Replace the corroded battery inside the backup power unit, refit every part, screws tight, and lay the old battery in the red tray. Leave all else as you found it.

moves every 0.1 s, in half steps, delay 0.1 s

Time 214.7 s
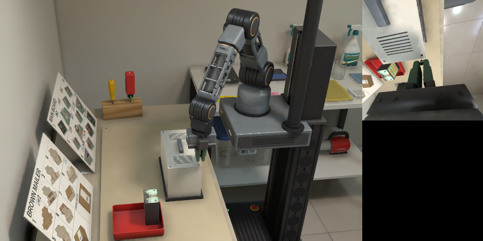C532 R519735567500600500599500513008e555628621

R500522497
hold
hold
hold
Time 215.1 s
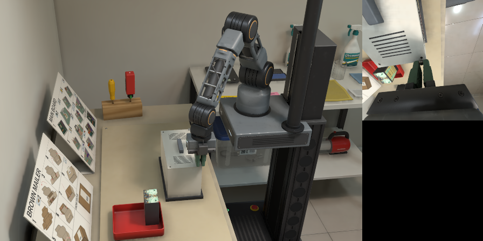C532 R519738566500600500599500513008e554631618

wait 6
R499504501
R499506501
R501508501
R501508501
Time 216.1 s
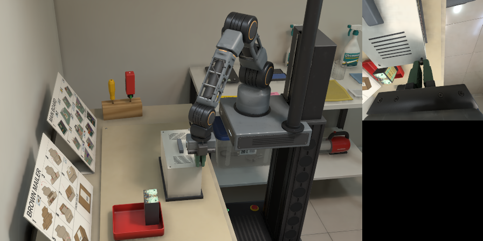C532 R519739566500600500599500513008e553631618

R500510500
R500512500
R500510500
hold
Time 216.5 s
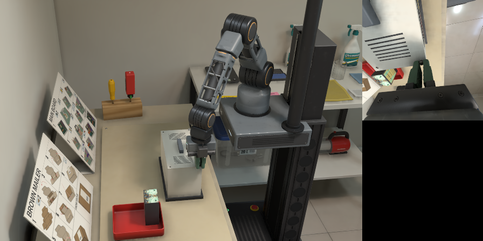C532 R519742566500600500599500513008e553632617

hold
R500500500501500499512
hold
hold
hold
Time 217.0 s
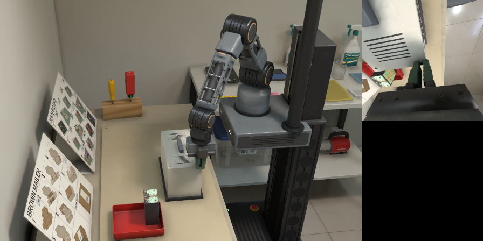C532 R519742566500600500599500513008e552632616

hold
hold
R500498500
R500486500
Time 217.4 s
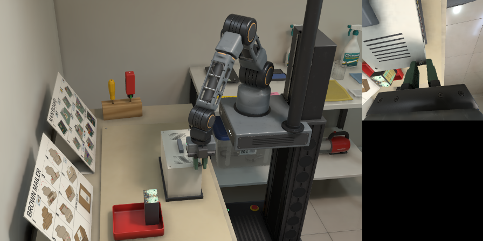C532 R519742566500600500599500513020e552632616

R500474503
R498458510
R498452521
R496464548
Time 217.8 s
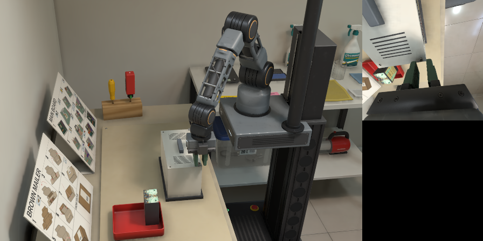C532 R519737567500600500599500513020e554630619

R495484575
R491496597
R490498610
R490500616
